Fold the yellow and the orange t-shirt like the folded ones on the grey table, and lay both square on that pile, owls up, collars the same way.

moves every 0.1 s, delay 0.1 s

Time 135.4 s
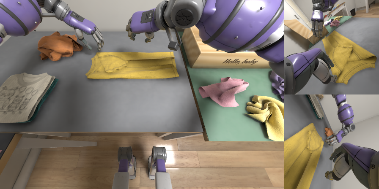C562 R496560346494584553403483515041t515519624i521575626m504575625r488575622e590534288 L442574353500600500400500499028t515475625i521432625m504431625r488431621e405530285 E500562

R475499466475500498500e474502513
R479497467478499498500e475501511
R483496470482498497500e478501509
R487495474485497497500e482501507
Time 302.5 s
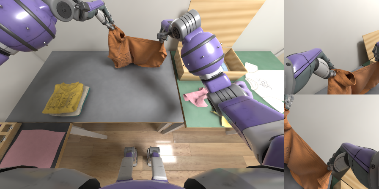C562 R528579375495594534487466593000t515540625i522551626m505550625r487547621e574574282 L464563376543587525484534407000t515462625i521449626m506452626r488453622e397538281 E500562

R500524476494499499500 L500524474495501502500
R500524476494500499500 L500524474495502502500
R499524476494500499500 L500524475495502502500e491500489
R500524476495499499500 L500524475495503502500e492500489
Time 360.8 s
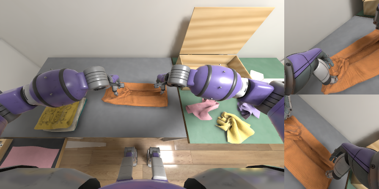C562 R527619321503599486483514598034t515522624i521571625m504571625r487572622e600559275 L465616317500599486500486401034t515478624i521429625m504429626r488428621e396560267 E500562

hold
R496499499501498501500t500503500i500499500r500497500 L499500502500503499500t500499500m500501500r500503500e497495501
R491497498501495501500t501508499i500496500m500498500 L497499504500506499500t500494499i499502500m500502499
R487496497501493500500t500502500i500499500m500499500 L495498506501507500500t500498500i500501500m500502500r500501500
R485496497501493500500t500507498i500496499m500497499 L496498506501508500500t500496500i500501500m500502500r500501500
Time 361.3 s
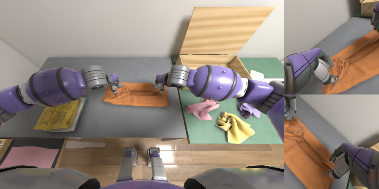C562 R525618320503599487479513597028t516527624i521569625m504570625r487569622e600559275 L464616318500599486495486401030t515475624i521430625m504430625r488431621e394558267 E500562

R484497496501492500500t499498500i499500500m500499500e494498507 L495499507501510500500t501491498i500505499m500503499
R482496495501491501500i500501500 L495498507501511499500t500499500i500501500m500501500
R480495495501490501500t500496501i500501500 L494498507501511499500t500504501m500499501
R479496495501490501500 L493499508501512499500m500499501r500499500
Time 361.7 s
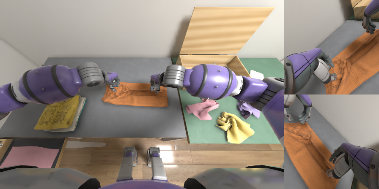C562 R518617319504599489467512594028t515526624i521569625m504569625r487569622e597559278 L462615321498599488481488403023t515471623i521432625m504432625r488431621e392556266 E500562

R477496495501489501500 L494499509502513499500
R477497495501488501500 L493499509502514499500
R475497495501488501500 L493499509501515499500
R474497496501488501500 L493499509501515500500
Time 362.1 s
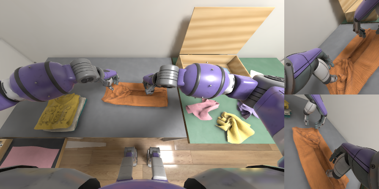C562 R509616317504600491452510587029t515525624i521569625m504569625r487569622e593560281 L459615324497600491462490408029t515475625i521431625m504431626r488430621e390552265 E500562

R473498495501487501500 L493499509501515499500
R472499495502486501500e484499512 L493499509502516499500
R471499495502486501500 L493499509502517499500
R470499496502486501500 L493500509502517499500
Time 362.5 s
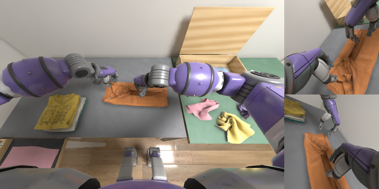C562 R497615315504600494436507577029t515525624i521569625m504569625r487569622e587561285 L456614328496600494443493419029t515475625i521431625m504431626r488430621e388549264 E500562

R469499496501486501500 L493500510502517499500
R469500495501486501500 L493501509501517500500
R468500496501486501500 L493501509501517499500
R466501496501486502500 L493501509501517499500
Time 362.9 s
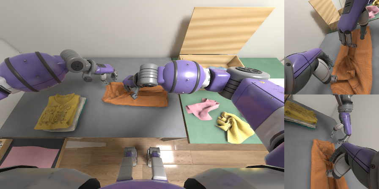C562 R484615313504600497422505562029t515525624i521569625m504569625r487569622e578561290 L453615332496600496424495435029t515475625i521431625m504431626r488430621e388547265 E500562

R463503497501486502500e472498511 L493502509501517499500
R461504496500485501500 L493503510500518499500
R462505497500486501500 L494504510500517499500
R464506496500487502500 L494505509501517499500e509503511
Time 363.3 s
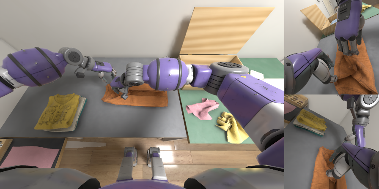C562 R469616311503600498411504545029t515525624i521569625m504569625r487569622e566561295 L450616336497600498411496455029t515475625i521431625m504431626r488430621e390548268 E500562

R466507496501487502500 L494507508501516499500e509503511
R469507497501487501500 L495507507501515499500
R472508498501487501500 L496508506500515499500
R476508499501488502500 L496508506500515499500
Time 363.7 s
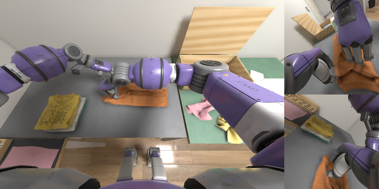C562 R455619310502600499404502527029t515525624i521569625m504569625r487569622e553561297 L448618339499600499403499476029t515475625i521431625m504431626r488430621e394550273 E500562

R480509499500489502500 L497509504500514499500
R485510499500490501500 L497509503501513500500
R489510499500492501500 L498510503501511500500
R492513500500494500500 L498511502500509500500
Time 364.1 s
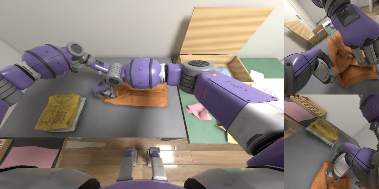C562 R447623310500600500401500512029t515525624i521569625m504569625r487569622e544561297 L447622341500600500400500496029t515475625i521431625m504431626r488430621e399553277 E500562

R494517500500496500500 L499516501500506500500
R496519500500497500500 L499520501500504500500
R497519500 L500522500
R498517500e495514491 L500520500500502500500
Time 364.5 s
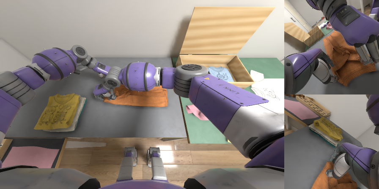C562 R445629310500600500400500506029t515525624i521569625m504569625r487569622e540563295 L447629342500600500400500504029t515475625i521431625m504431626r488430621e404556280 E500562

R499513499e497513492 L500515501
R500508500 L500509501
R500507501501499500500 L499508500
R500509500 L500509500
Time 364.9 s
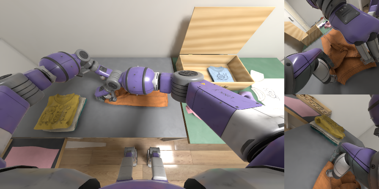C562 R445634310500600500400500506029t515525624i521569625m504569625r487569622e538567292 L447634342500600500400500505029t515475625i521431625m504431626r488430621e407559281 E500562

R500508500 L500508500
R501506500 L500506500
R500504500
hold
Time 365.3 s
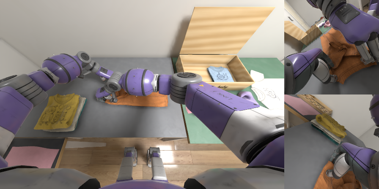C562 R445637310500600500400500505029t515525624i521569625m504569625r487569622e537568291 L447637342501600500400501505028t515475625i521432625m504432625r488430621e409561281 E500562

L499503500i500499501m500499500
hold
Lm499498500
Rt500502500i500499500m500498500r500496500 Lt500496500i500502501m499502501r500502500
R502502500t500505500i500497500m500495500r500494500 L500503500t500494500i500505500m500504501r500505500
Rr500494500 L501503500t500494500i500506500
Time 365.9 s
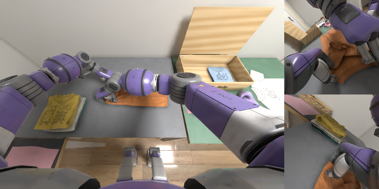C562 R444637310500600500400500505029t515525624i521568625m504569625r487568622e537568291 L447637342501600500400501505027t515475625i521433626m504432625r488431621e409561281 E500562

R502502501i500497500m500495500r500494500 Lt500495500i500507500m500505500r500505500
R502502501t501505500i500497500m500495500r500494500 L500503500t500495500i500506500m500505500r500505500
R502502501i500497500m500495500r500494500 Lt500495500i500507500m500505500r500505500
R502503501t500505500i500496500m500495500r500494500 L500503500t500494499i500507499m500505500r500505500
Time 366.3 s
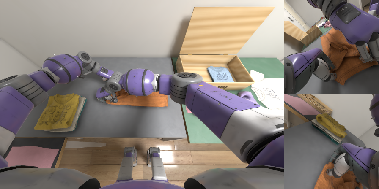C562 R445637310500600500400500505020t515528624i521565625m504562625r487560622e538568291 L448637342501600500400501505014t515468625i521440626m504438625r488437621e409561281 E500562

R502503500t500505500m500495500r500494500 L500503499t499494499i500508499m500505500r500505500
R503502500t500506500i500496500m500495500r500494499 L500503499500500501500t499495500i500507499m500505500r500505500
Rt500506500i500496501m500495500r500494499 L500503500t500496500i500506499m500505500r500505500
R502503501t500507500i500496501m500494500r500495500 L500503500t500495500i500506499m500505500r500505500
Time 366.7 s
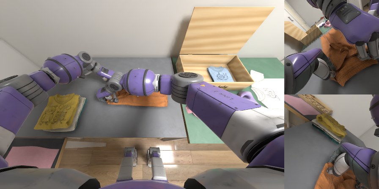C562 R446637309500600500400500505011t515532625i521561625m504556626r487552622e539569291 L448637342501600500400501505002t515462625i521447626m504444625r488444622e409561281 E500562

R502503500t500507500i500494500m500494500 L500503500t500493500m500506500r500505500
R502503500t500504499i500492499m500494499 L500503499t500497499m500506499r500505500
R503503500t500502499i500492499m500495499 L501503499t500494498i499503499m500502499r500505500
Ri500492498 L501504500t501482493i498510496m501505497
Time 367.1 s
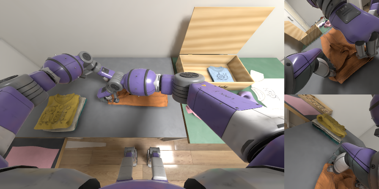C562 R447637310500600500400500505002t515536626i521556626m504550626r487547622e539569292 L449637342500600500400500505000t515463626i522449626m504449626r488450622e409561282 E500562

Rt500505499i500496499m501498499 Lt503469488i498516493m501507496
Rt502517495i499491497m501495498 Lt505462482i497521490m501510495
R502503501t503529488i498485493m501492495
Rt505536483i498480490m501489494
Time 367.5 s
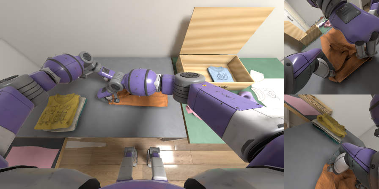C562 R447637310500600501400500505000t515536625i521552626m504549626r487547622e540569292 L449637342500600500400500505000t513462625i519449626m504450625r488453622e409561282 E500562

hold
Ri499479490
Lt505463482
hold
hold
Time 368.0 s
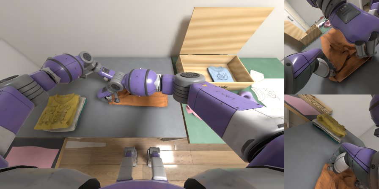C562 R447637310500600500400500505000t515539625i522552626m504550626r487547622e540569292 L449637342500600500400500505000t514461625i522450626m505450625r488453622e409561282 E500562

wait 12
R502497500 L501497499
R504491500500500501500 L503491499500500501500e494492500
R506485500500500502500 L505485499
R506482499 L506482499500500501500
R508481499500500502500 L508481499500500502500
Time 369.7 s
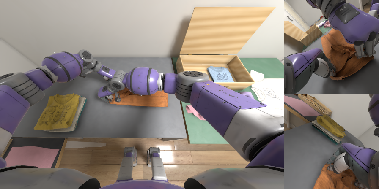C562 R449633309499600501400499505000t515539625i522552626m504550626r487547622e543568292 L451634341499600500400499505000t514461625i522450626m505450625r488453622e407559281 E500562

R509480499 L509480500
R512479500500500502500 L511479499500500501500
R513478499499500502500 L513478499500500501500
R515479499499500502500 L515479499499500502500
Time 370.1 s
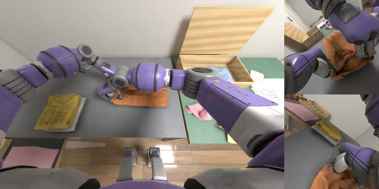C562 R452625309496600501400496505000t515539625i522552626m504550626r487547622e550565294 L454625341497600501400497505000t514461625i522450626m505450625r488453622e405555281 E500562

R517478499500500502500 L517478500499500502500
R520478499500500502500e525488503 L520478499500500502500
R522478499500500502500e526488502 L522478499
R524479499500500502500e528489500 L524479498500500502500
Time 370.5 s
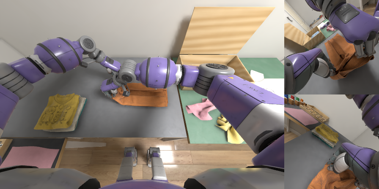C562 R459616309493600501400493505000t515539625i522552626m504550626r487547622e559562295 L461616341494600500400494505000t514461625i522450626m505450625r488453622e405551283 E500562

R524482498499500502500e527492498 L524482499500500502500
R515489499 L516489499
R505497500500500501500 L506496499
hold
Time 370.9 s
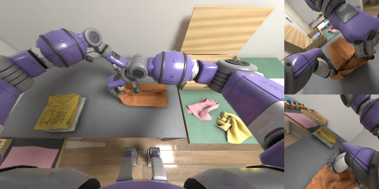C562 R468609308490600501401490505000t515539625i522552626m504550626r487547622e569558295 L469609341492600501400492505000t514461625i522450626m505450625r488453622e407549286 E500562

hold
hold
R501500500
hold
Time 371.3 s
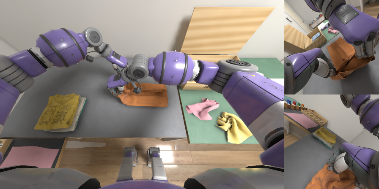C562 R468609308490599501401490505000t515539625i522552626m504550626r487547622e569558295 L470609340492600501400492505000t514461625i522450626m505450625r488453622e407549286 E500562

hold
R507496500 L507497500500500501500
R519490499500500501500 L519490499500500502500e508493509
R529487499500500503500 L530486499500500502500e513491513
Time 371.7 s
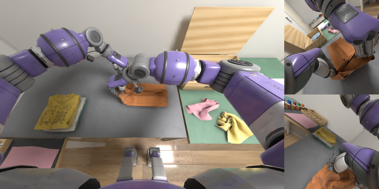C562 R470608308490599501401490505000t515539625i522552626m504550626r487547622e571558295 L472608340491600500401491505000t514461625i522450626m505450625r488453622e408548287 E500562

R533488498500500503500 L534487498500500502500
R533491498500500503500 L533491498500500502500
R532492498 L533492499500500502500
R534496498499500502500 L534495499500500502500
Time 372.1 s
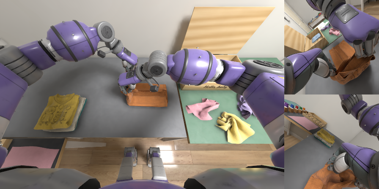C562 R483603308485599502401485505000t515539625i522552626m504550626r487547622e584555290 L485603340488599501401488505000t514461625i522450626m505450625r488453622e414546292 E500562

R534499498499500503500 L534499498500500502500
R534502498500500503500 L533502498500500502500
R533504499500500503500 L533504498501500502500e526498511
R531507498 L531506499501500502500
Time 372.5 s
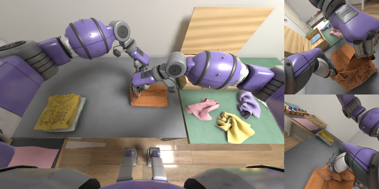C562 R497602307482598501402482506000t515539625i522552626m504550626r487547622e597553282 L499603339485599500401485505000t514461625i522450626m505450625r488453622e424546297 E500562

R530509499500500502500 L530509499501500502500
R530512498500500502500e520496480 L530512498500500502500
R528514499500500503500e517497481 L528514498500500502500
R525516499 L525515498500500502500
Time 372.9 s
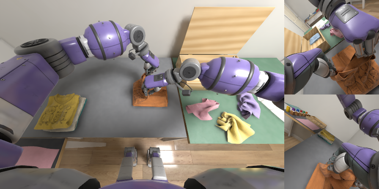C562 R509606306478598501403478506000t515540625i522552626m504550626r487547622e606551273 L511606339482598501402482505000t514460625i522450626m505450625r488453622e435546300 E500562

R523516499500500502500 L523516499501500502500
R522517499500500502500 L521517499
R520519499500500502500 L520518499500500502500
R517519499500500502500 L517519499500500502500
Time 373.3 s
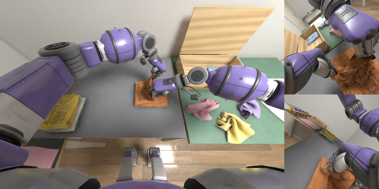C562 R518613306475597501403475506000t515540625i522552626m504550626r487547622e611552266 L520613338479598501402479505000t514460625i522450626m505450625r488453622e445549301 E500562

R515519499500500502500 L515519499
R513519499500500502500 L513518500501500501500
R511517500500500502500 L511517500501500502500
R509517499500500502500 L509517499
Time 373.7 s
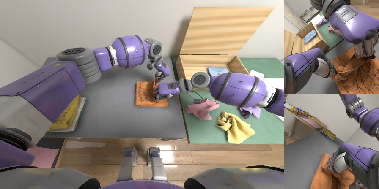C562 R524621305472596501404472506000t515540625i522552626m504550626r487547622e612555262 L526621338477597501403477505000t514460625i522450626m505450625r488453622e454553300 E500562

R507516499 L507516499500500501500
R506515499500500501500 L506515499500500501500
R505513500 L505513500
R503510500501500501500 L503510500500500501500
